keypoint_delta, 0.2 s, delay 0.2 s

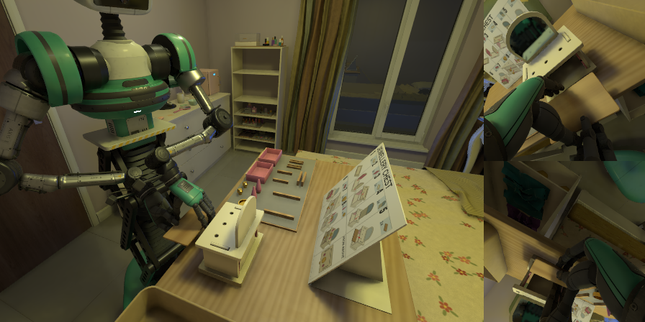R -211 514 556, 84 -1 -54, 2 100 2, 0, tips 16 39 124, 25 53 125, 7 54 125, -10 41 58, -21 38 54. L -162 505 563, 1 100 1, -92 0 39, 96, tips 16 10 123, 21 -104 125, 4 -104 125, -12 -105 122, -27 -102 103. Base. Camera 575, 0 46 89, 100 1 0

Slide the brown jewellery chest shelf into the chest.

R500500500500495500500504500t506537478i494480490m497481489r500500500l501500500 L495468496526503528503495487t500500500i500501500m500500500r500501500l500500500
